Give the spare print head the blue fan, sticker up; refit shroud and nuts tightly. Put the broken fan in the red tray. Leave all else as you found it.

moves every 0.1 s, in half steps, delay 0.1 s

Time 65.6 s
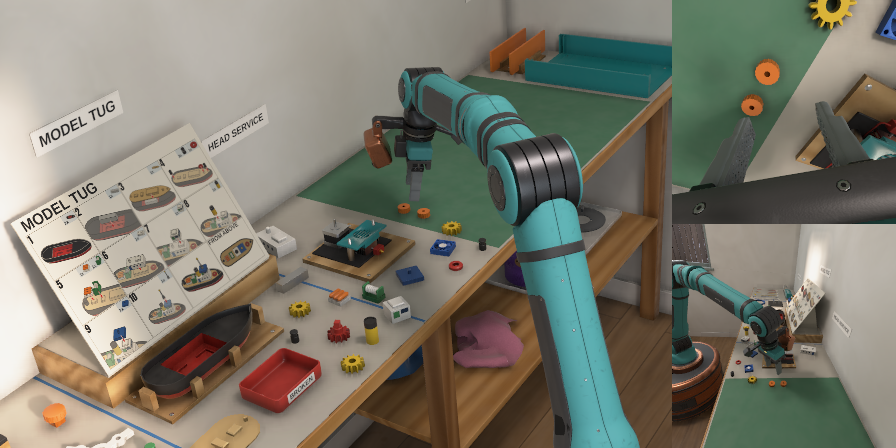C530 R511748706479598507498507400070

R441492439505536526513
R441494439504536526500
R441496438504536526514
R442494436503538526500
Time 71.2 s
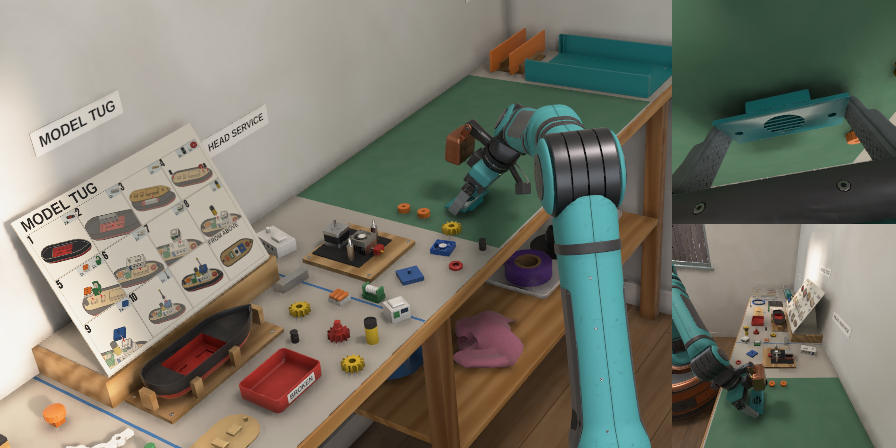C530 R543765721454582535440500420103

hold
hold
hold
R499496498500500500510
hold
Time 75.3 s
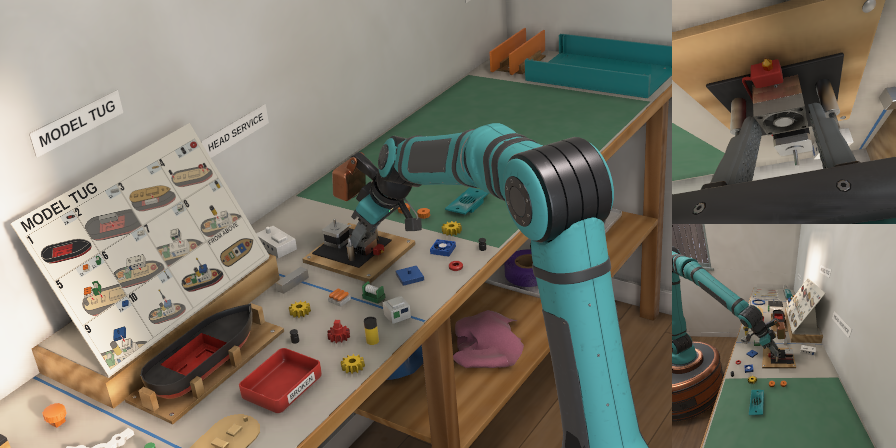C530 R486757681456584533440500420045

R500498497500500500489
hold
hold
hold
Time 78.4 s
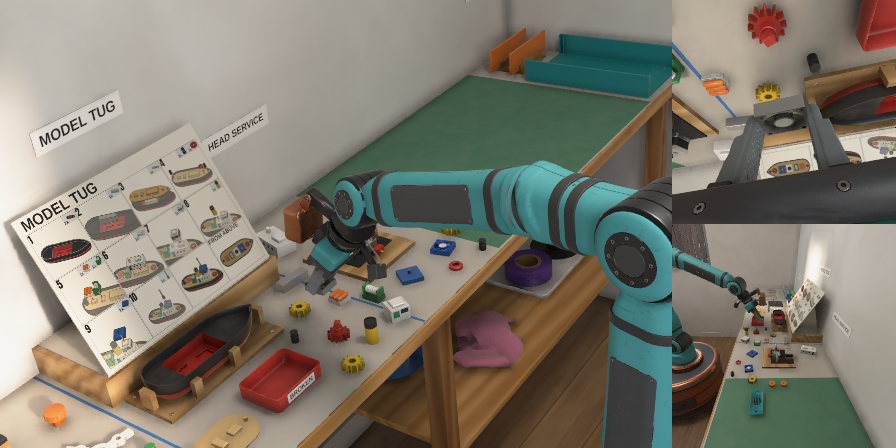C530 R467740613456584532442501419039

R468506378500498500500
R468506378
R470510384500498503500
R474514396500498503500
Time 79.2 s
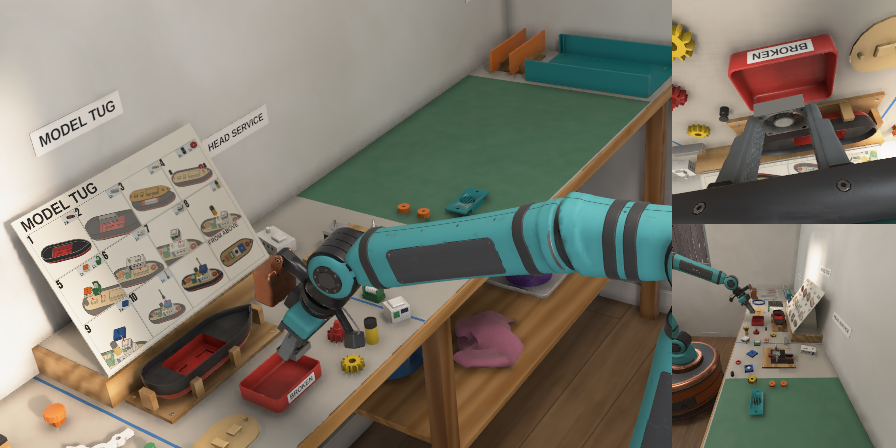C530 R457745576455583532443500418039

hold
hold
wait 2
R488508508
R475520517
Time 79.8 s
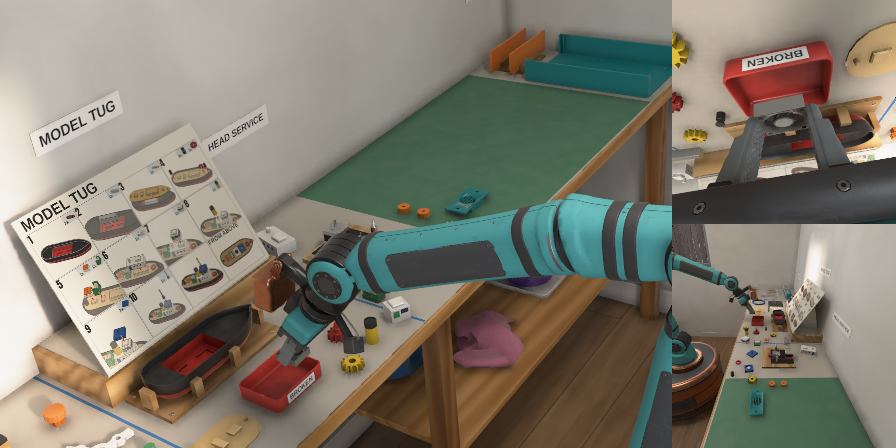C530 R457746575455584531443500418039

R460542527
R456556531
R467568523
R484568511
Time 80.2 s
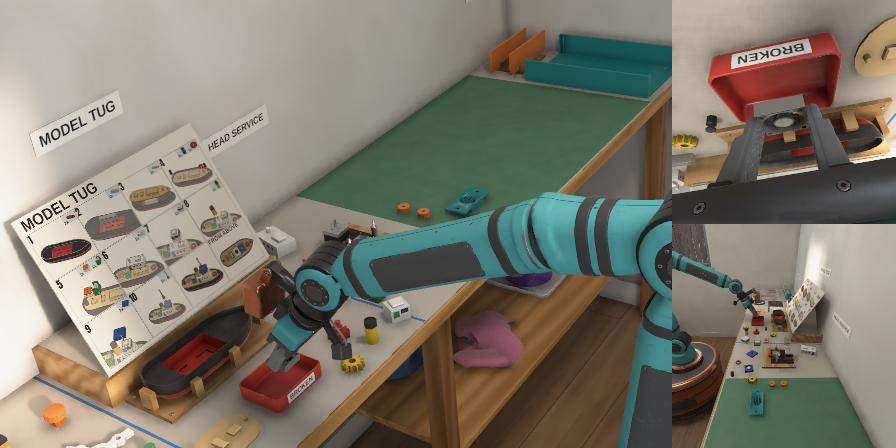C530 R450754580455584531443500418039

R498554501
R502536499
R502518499
R502506499
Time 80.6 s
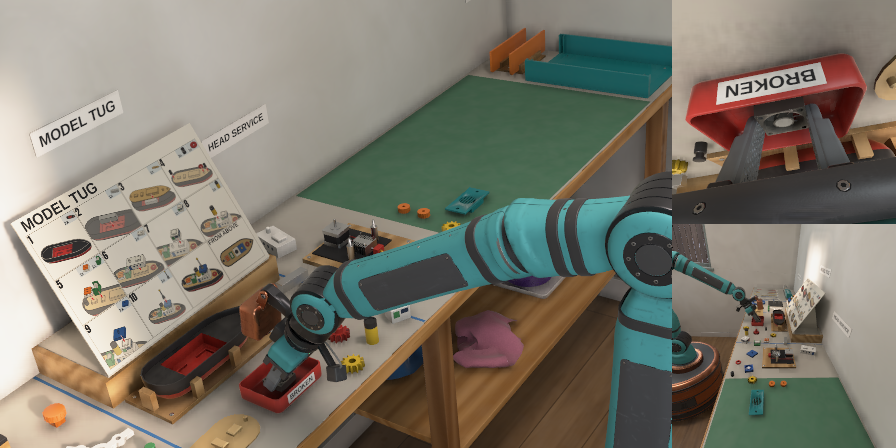C530 R448763581455584531443500418039

hold
hold
R502498499500500500510
R502498499500500500508
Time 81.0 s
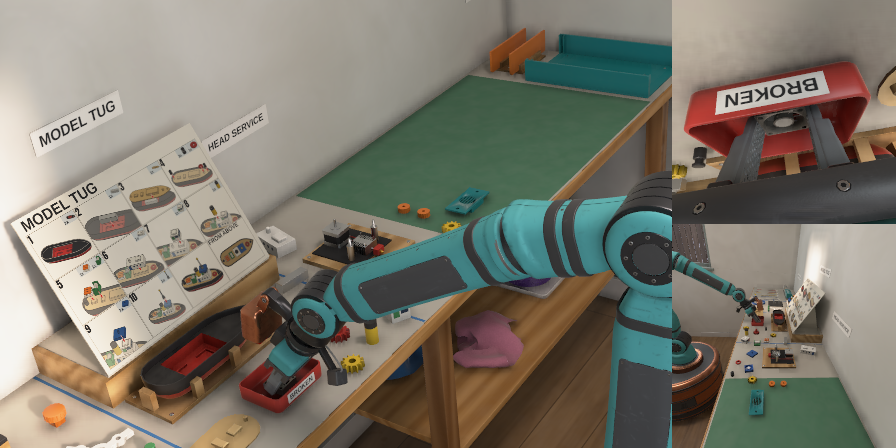C530 R448764581455584531443500418039

hold
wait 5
R503498501
hold
hold
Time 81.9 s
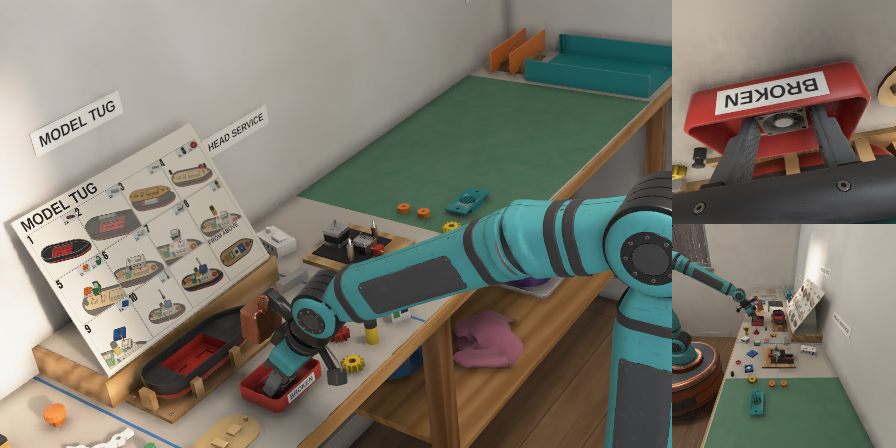C530 R448765581455584531443500418047

hold
R502480499
R502462499
R503442501500498500500
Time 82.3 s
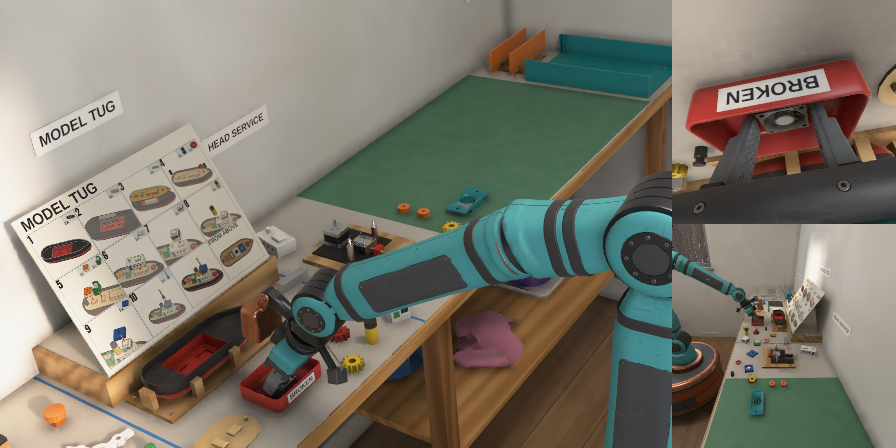C530 R448763581455584531443500418047

R507432503
R515420514500496500500
R526414528500496500500
R546426551500496500500
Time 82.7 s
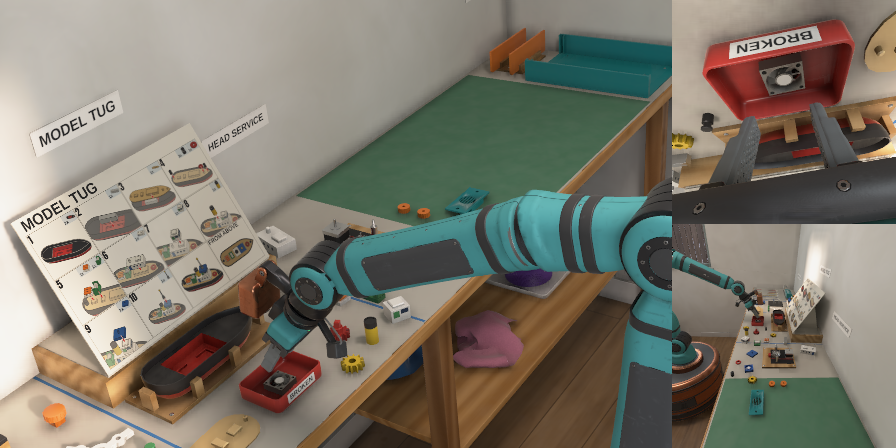C530 R451749583454584530445500416047

R564446573499496498500
R575468587
R579482594499496498500
R581490595
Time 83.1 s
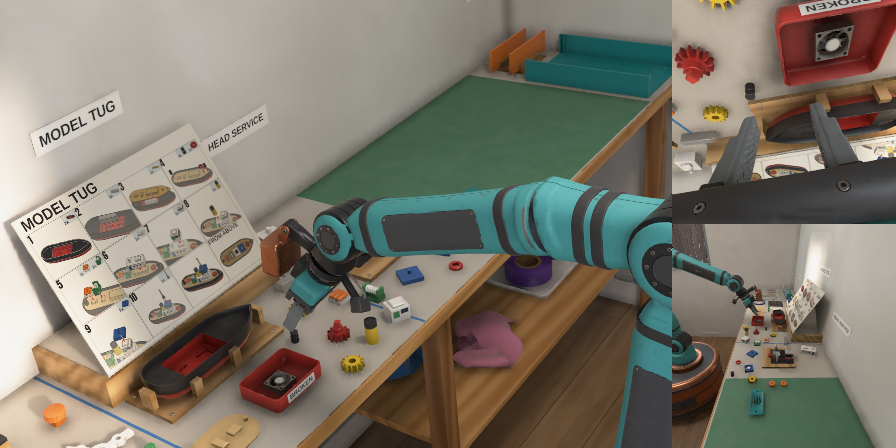C530 R463741598454584528447500415047

R582492597502496499500
R583492594502496499500
R583494595501496497500
R584496595499496498500
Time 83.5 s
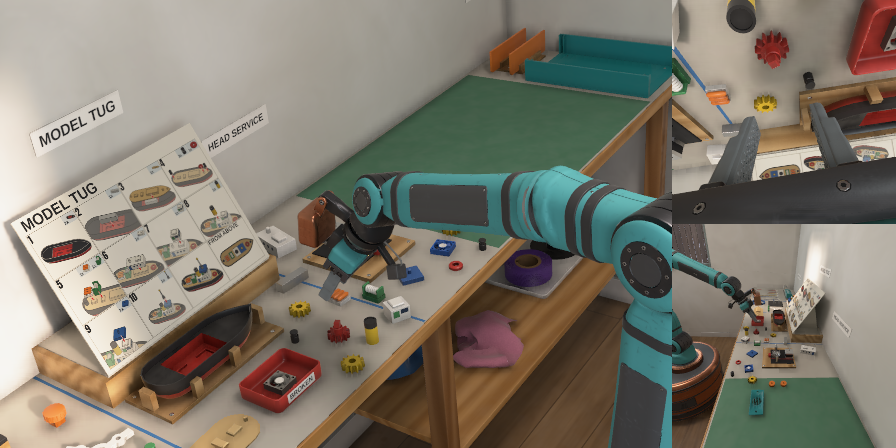C530 R478740615454585527450500414047

R581496596
R582498596502496499500
R582498596
R583502596503496501500
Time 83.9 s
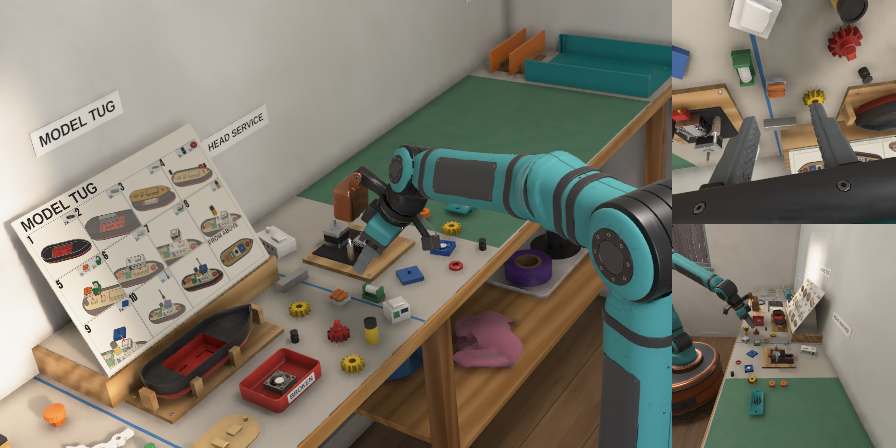C530 R491740631453585525452500412047

R581504595501496502500
R581504595
R580504596501496502503
R581504595
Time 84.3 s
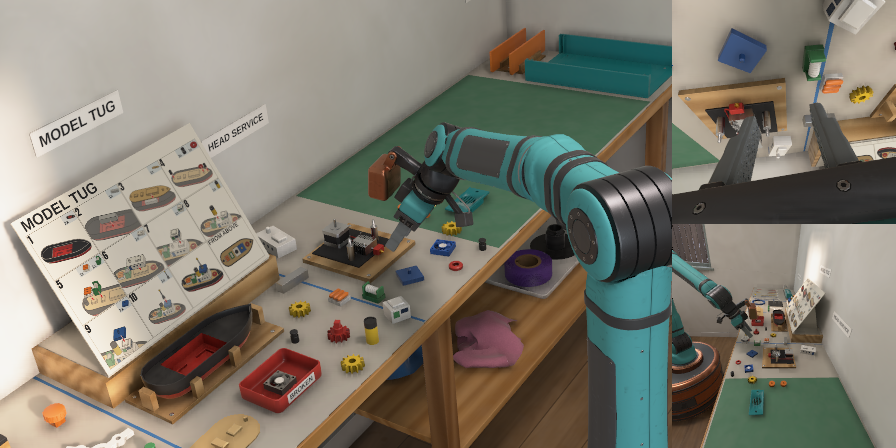C530 R506740649452584525454499411049

R582506595503496501500
R580512592503496501500
R576520590503496501500
R563538576
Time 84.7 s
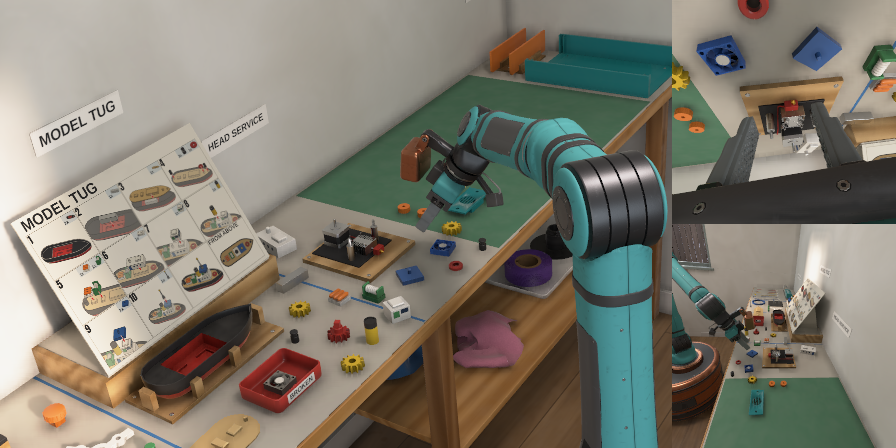C530 R520742666450583524457500410050

R548552555501496502500
R527554529
R512544512
R501524502502498499500
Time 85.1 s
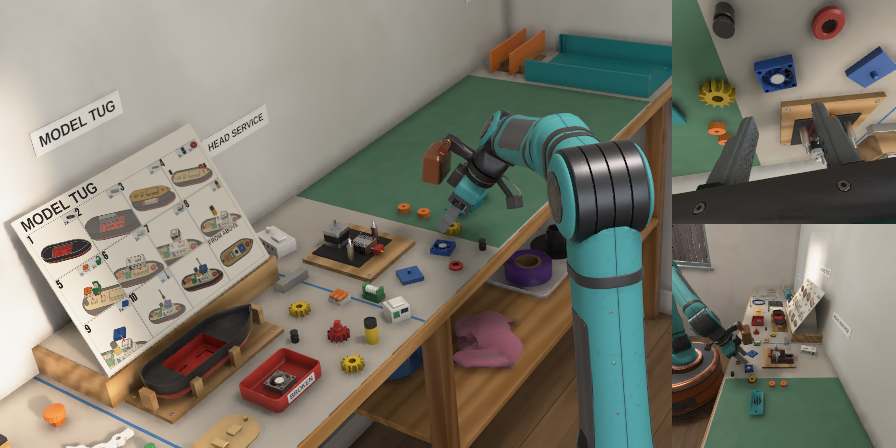C530 R529753676448583523459499409050

R499508498
hold
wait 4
R497498497
hold
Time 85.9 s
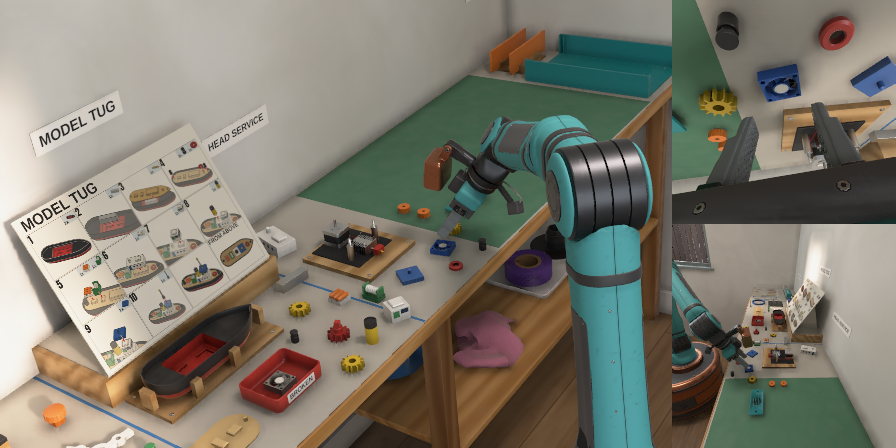C530 R529754676449583523459500409050

hold
hold
R494512501500502500500
R486528504500504500500
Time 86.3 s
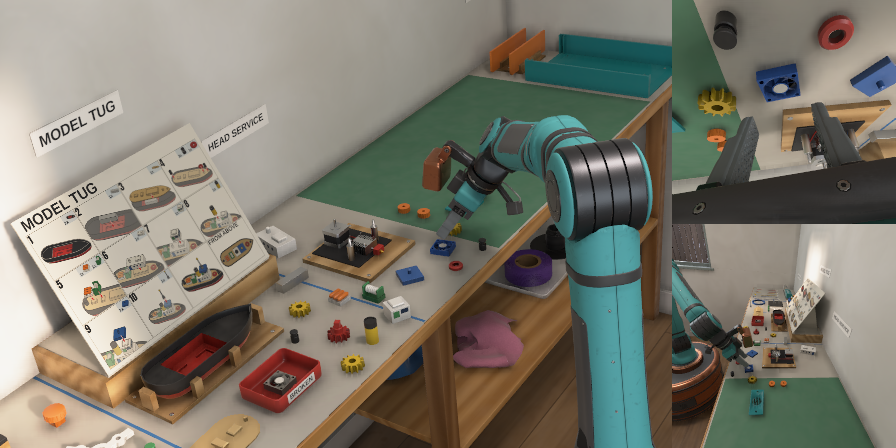C530 R528754676449583523459500409050

R483544506500504500500
R486548502500504500500
R491540500
R497530499
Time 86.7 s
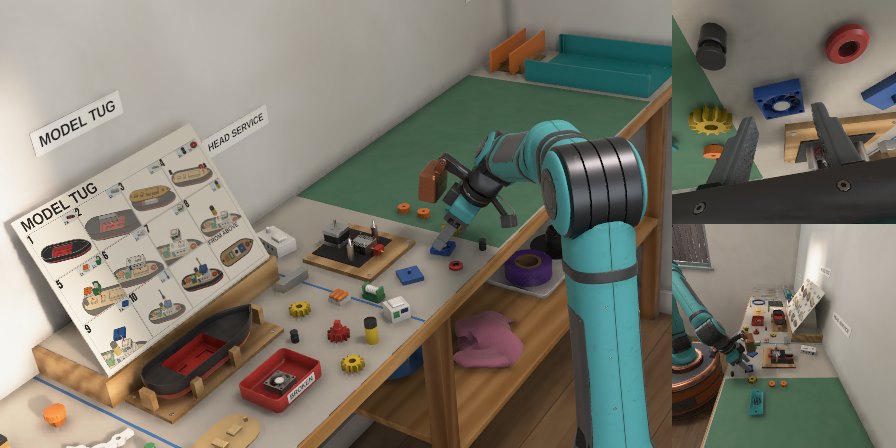C530 R526762677449583524457500410050

R499516498
hold
hold
R499496498500500500484
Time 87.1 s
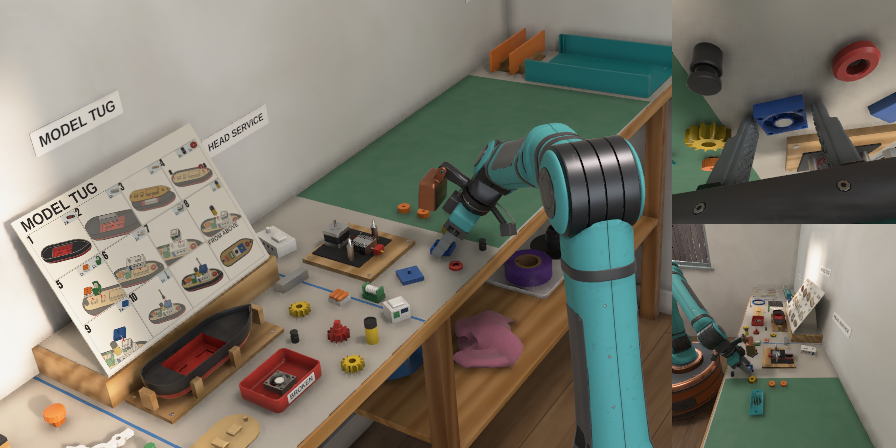C530 R526766678449583524457500410050

hold
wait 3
R501498497502500499495
hold
hold
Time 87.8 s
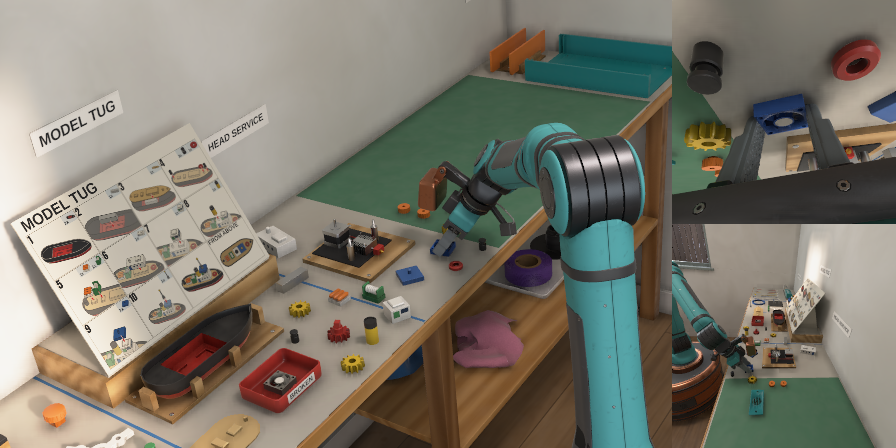C530 R526765678449583524457500410039

R499498498
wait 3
R499480498
R499458498500502500500
R497424499500506500500
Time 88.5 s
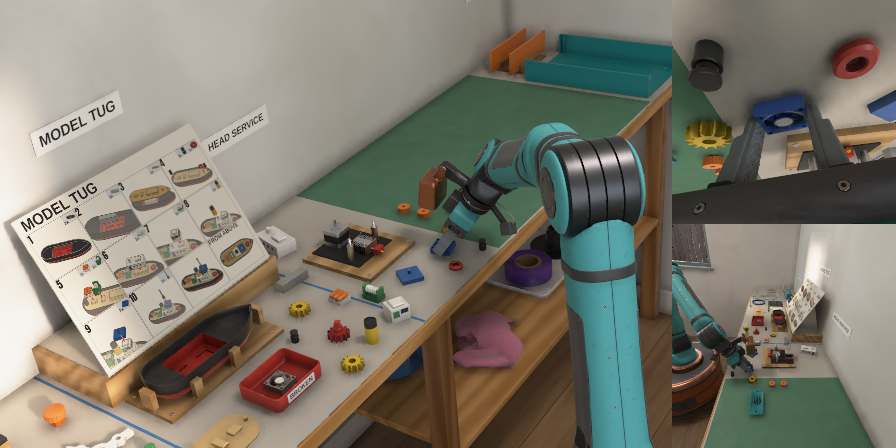C530 R526764678449583525457500410039

R492404497500508500500
R471400501500510500500
R449414502500510500500
R414444505500510500500
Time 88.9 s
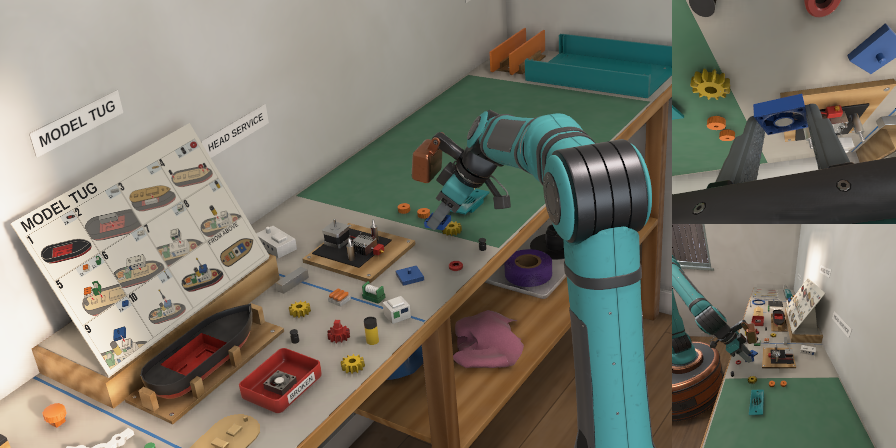C530 R523748678451583527452500412039

R389470507501510502500
R374488506501510502500
R373496506501510502500
R383508505501510502500
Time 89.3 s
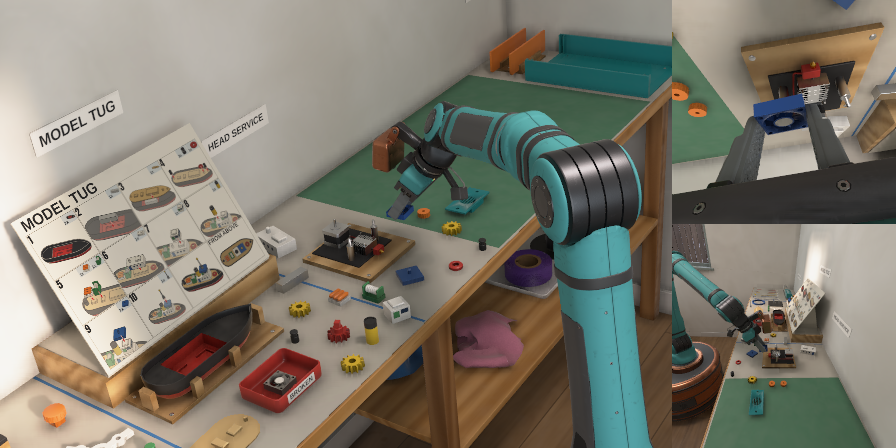C530 R503743679453583530446500416039

R401522505501510502500
R435536503501510502500
R466542500500508500500
R489540498
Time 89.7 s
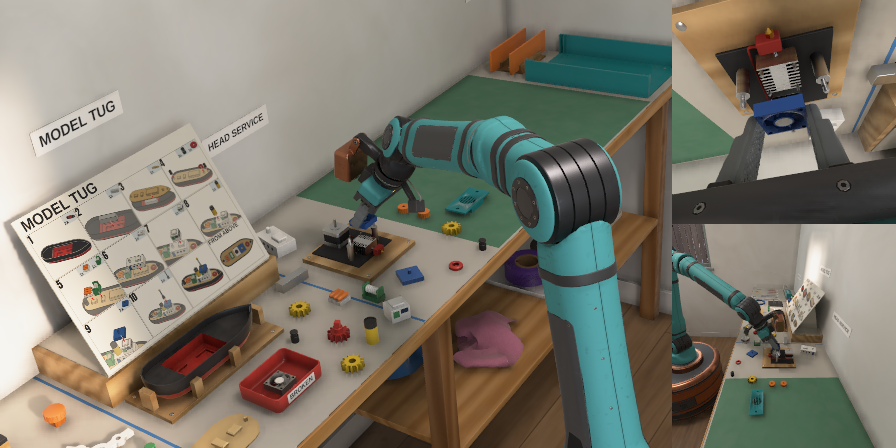C530 R487748681454583533441500419039

R499536498
R502524499
hold
hold
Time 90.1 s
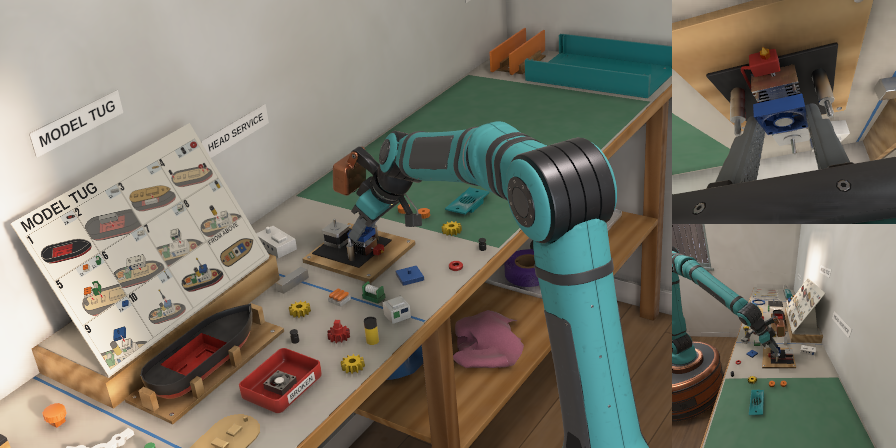C530 R486754681455583534440500420039

hold
hold
hold
R502496499
hold
hold
R502498499
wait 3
R499500498
R500502500
